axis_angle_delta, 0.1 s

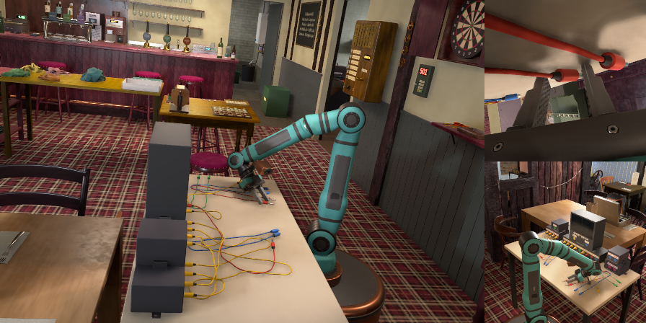R 365 -56 15, -39 71 -58, -87 -48 0, 36. Camera 1056 1527 767, -32 -89 -32, -95 30 12

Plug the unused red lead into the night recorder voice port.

position: 0.0 0.0 0.0
